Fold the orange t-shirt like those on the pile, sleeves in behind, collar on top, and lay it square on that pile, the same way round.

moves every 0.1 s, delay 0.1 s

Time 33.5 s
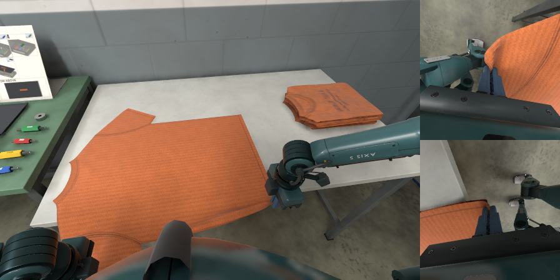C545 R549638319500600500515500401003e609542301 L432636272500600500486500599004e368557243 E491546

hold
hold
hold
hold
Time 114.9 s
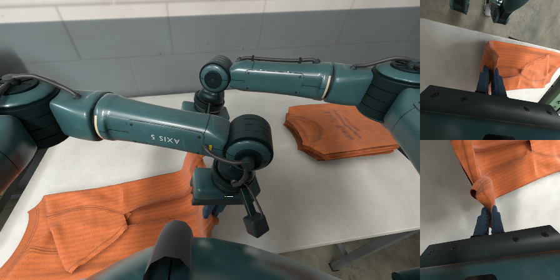C545 R489600342475597496404475487007e573542319 L498599295475597497404475487007e438539304 E491546

R482483496500500497500 L482483497500500498500
R481482497 L482482497500500498500
R482483497500500498500 L481483497500500498500
R481484496501500497500 L480484496500499497500
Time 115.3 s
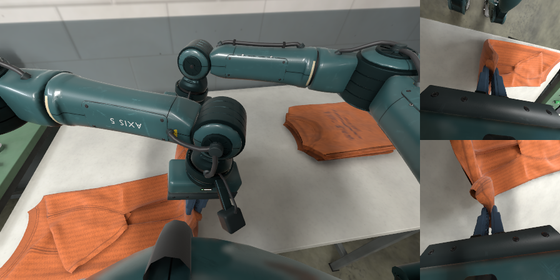C545 R481592341478598497403478487007e565537320 L490591294479598498403479486007e428532303 E491546

R478484496501499496500 L479484496500499496500
R477485496501500495500 L477485496500500496500
R478485496501500495500 L477485496500500496500
R478485495501500496500 L478485496501500496500
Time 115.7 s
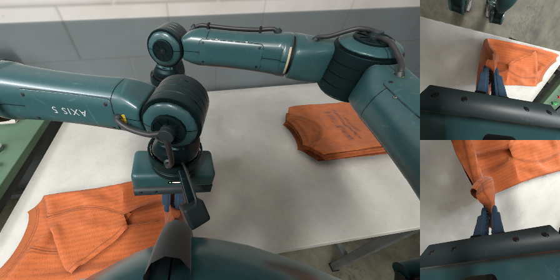C545 R472585339484599498402484486007e553532321 L480584292484599498402484486007e415529299 E491546

R478486495501500496500 L479486496501500496500
R480489496501500495500 L480490497500500496500
R481493497501500495500 L480493497500500496500
R481495497501500496500e472492492 L481495497500500496500
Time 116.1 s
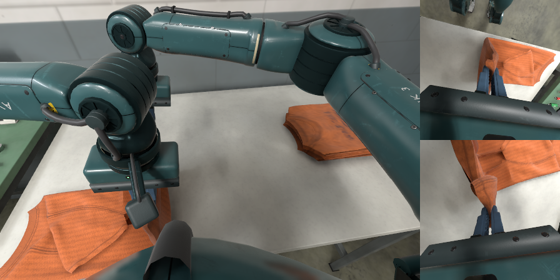C545 R463579338491600499401491486007e540528319 L471578290491600499401491486007e401528292 E491546

R481495496501500496500 L482495497501500496500
R482495496501500496500 L482495497501500496500
R483495497501500496500 L483495497500500496500
R489497498 L489497498
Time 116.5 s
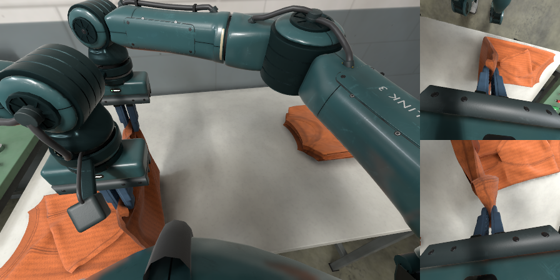C545 R454577336497600500401497486007e528526315 L463576289498600500401498486007e390529284 E491546

R497499499500500499500 L496499499500500499500
R501500501
L501500500
hold
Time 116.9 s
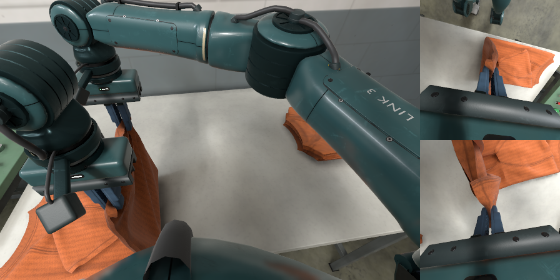C545 R452576336500600500401500486007e523525313 L460575288500600500401500486007e386530280 E491546

hold
hold
hold
hold
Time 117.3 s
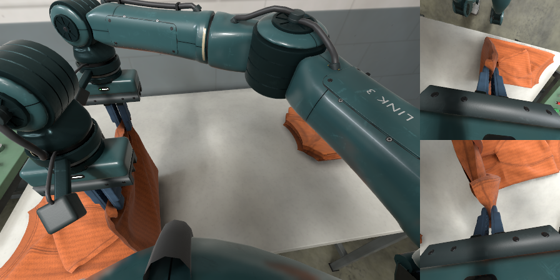C545 R452576336500600500401500486007e523525313 L460575288500600500401500486007e386530280 E491546

hold
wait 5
R501500500 L501500500 B500501500
R502500500 L502500501
R502500500 L502500501 B500503500
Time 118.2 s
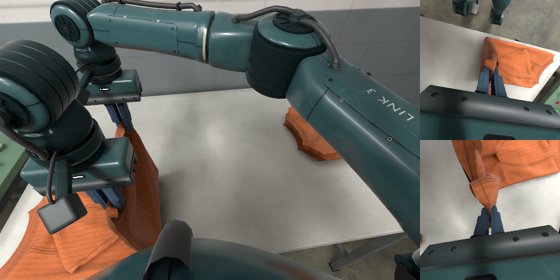C545 R452576336500600500401500486007e524525313 L460575288500600500401500486007e386530280 E491546

R503500501 L503500500 B500504500
R504500501 L504500500 B500504500
R505500501 L505500501 B500505500
R507500501 L507500501 B500506500
